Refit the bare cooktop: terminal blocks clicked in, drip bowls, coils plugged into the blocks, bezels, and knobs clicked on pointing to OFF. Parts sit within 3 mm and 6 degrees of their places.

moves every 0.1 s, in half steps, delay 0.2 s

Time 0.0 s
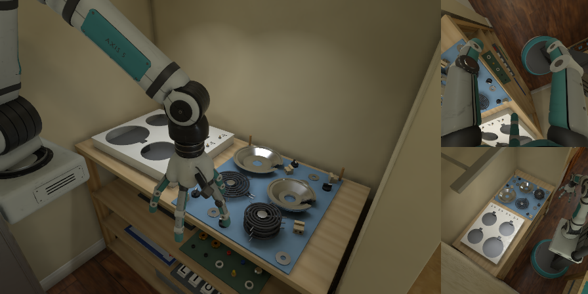C531 R489607365500600500414500552158t500410647i585472647m553573647r447573647l415472647e409485382

hold
R507502504500504500500t500504500i496501500m498497500r502497500l504501500
R518506509500510500500t500507500i493502500m496494500r504494500l507502500
R540514522500522500500t500510500i491503500m494492500r506492500l509503500
R563522533500534500500t500510500i491503500m494492500r506492500l509503500
R580530542500542500500t500509500i490503500m494492500r506492500l510503500
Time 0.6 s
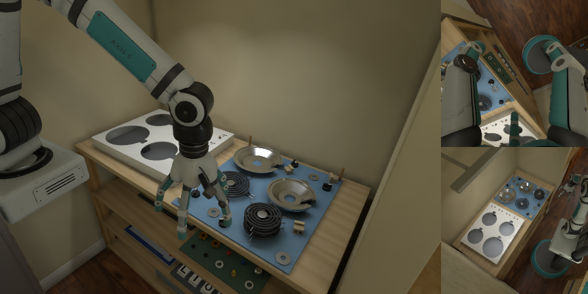C531 R492608366500600500417500556152t500416647i580474647m550568647r450568647l420474647e410485382

R587532546500546500500t500506500i490504500m494491500r506491500l510504500
R591534547501548498500t500505500i490504500m494491500r506491500l510504500
R591534545501550498500t500505500i490503500m494491500r506491500l510503500
R591532545501550498500t500506500i490503500m493491500r506491500l510503500
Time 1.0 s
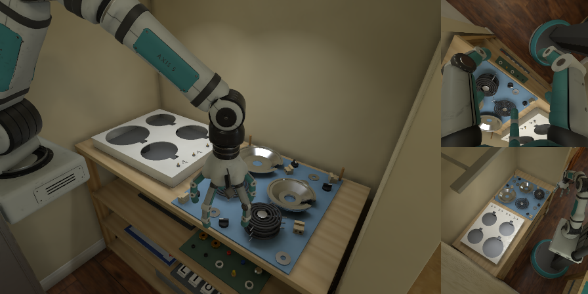C531 R510615375499600500440500580128t500427647i568478647m542558647r458558647l432478647e425492384

R591532547501550498500t500507500i489503500m493491500r507491500l511503500
R589532546501550498500t500508500i489503500m493491500r507491500l511503500
R589532546501550498500t500509500i489504500m493491500r507491500l511504500
R589532546501548498500t500509500i489504500m493491500r507491500l511504500
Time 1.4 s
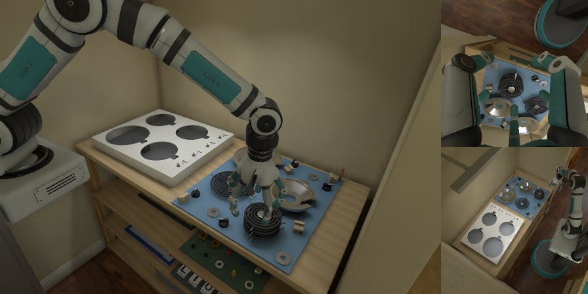C531 R531623385499600500474500597105t500434647i556482647m534547647r466547647l444482647e442505387

R589532546501548498500t500509500i489504500m493491500r507491500l511504500
R580528540501544498500t500509500i489504500m493490500r507490500l511504500
R565522533501538498500t500510500i489504500m493490500r507490500l511504500
R547514524501528498500t500510500i489504500m493490500r507490500l511504500
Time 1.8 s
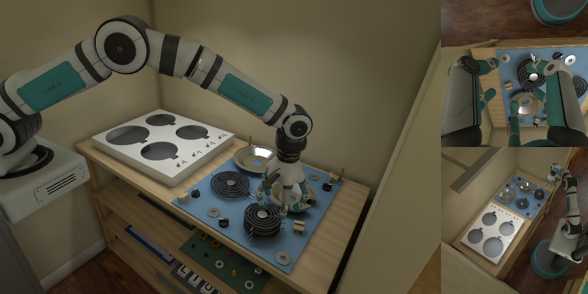C531 R551630396499600500510500599080t500445647i543486647m526537647r474537647l457486647e456524391

R531508515501518498500t500511500i489503500l511503500
R515504506t500511499i494502499m496495499r504495499l506502499
R504500501501502498500t500511499i495501499m497496499r503496499l505501499
Rt500511500
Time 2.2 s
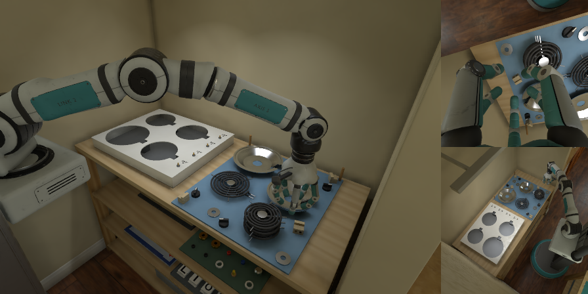C531 R560634400499600500529500596055t500458647i530490647m519526647r481526647l470490647e463540394

Rt500505498i491503497m495493497r505493497l509503497
Rt500516493i475508487m484478487r516478487l525508487
Rt500501501i501500501m501501501r499501501l499500501
R496496499t500503499i498501499m499498499r501498499l502501499
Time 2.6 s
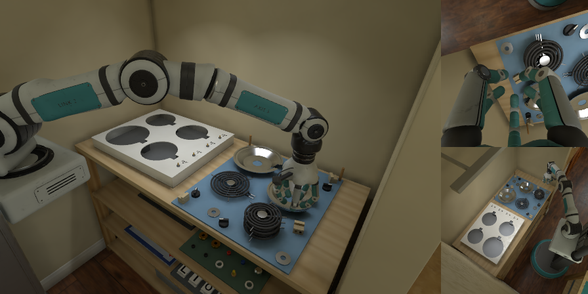C531 R561634401500600500529500596037t500470645i523492645m515520645r485520645l477492645e464541394

R494494498t500495503i514496506m509512506r492512506l486496506
Rr495507503
Rt500498502
R496498499t500499501
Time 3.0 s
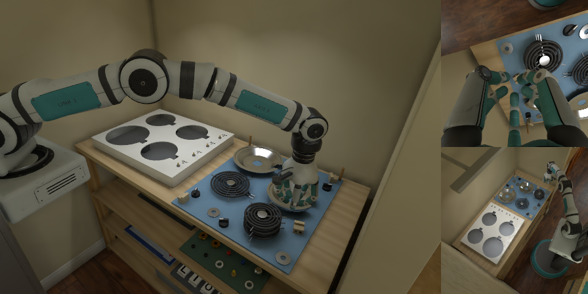C531 R561634400500600500529500596033t500473645i522493644m514519645r486519645l478493645e463541394

Ri501499501l499499501
hold
B506499500
B517497500
B529494500
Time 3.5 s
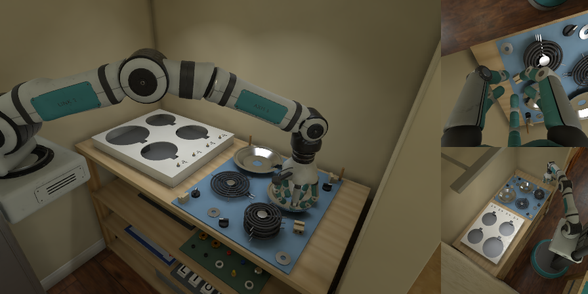C531 R561634400500600500529500596041t500471646i527491647m517523646r484523646l473491647e463540394

B536492500
B539492500
B538492499
B533493499
